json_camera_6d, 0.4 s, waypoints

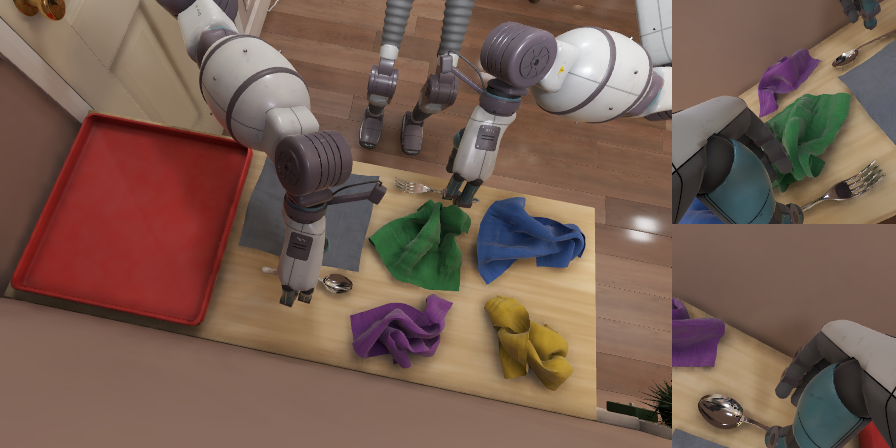R -51 90 689, -3 29 96, -30 91 -28, 34, tips 22 31 153, 30 85 154, 6 86 154. L 234 -90 749, -3 29 96, 14 -95 29, 37, tips 21 -29 153, 30 -86 155, 6 -86 154. Base. Camera 765, 3 -29 -96
{"right": {"position": [-0.051, 0.090, 0.689], "rotation": [0.953, 0.295, -0.062, -0.301, 0.911, -0.281], "gripper": 0.034, "thumb": [0.022, 0.031, 0.153], "index": [0.030, 0.085, 0.154], "middle": [0.006, 0.086, 0.154]}, "left": {"position": [0.234, -0.090, 0.749], "rotation": [-0.989, -0.144, 0.012, 0.142, -0.946, 0.291], "gripper": 0.037, "thumb": [0.021, -0.029, 0.153], "index": [0.030, -0.086, 0.155], "middle": [0.006, -0.086, 0.154]}, "base": [0.000, 0.000, 0.000]}

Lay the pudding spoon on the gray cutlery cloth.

{"right": {"position": [-0.052, 0.094, 0.689], "rotation": [0.954, 0.295, -0.062, -0.300, 0.910, -0.285], "gripper": 0.036, "thumb": [0.022, 0.030, 0.153], "index": [0.030, 0.086, 0.155], "middle": [0.006, 0.086, 0.155]}, "left": {"position": [0.229, -0.089, 0.751], "rotation": [-0.989, -0.145, 0.011, 0.142, -0.946, 0.292], "gripper": 0.036, "thumb": [0.021, -0.029, 0.153], "index": [0.030, -0.087, 0.154], "middle": [0.006, -0.086, 0.154]}, "base": [0.000, 0.000, 0.000]}
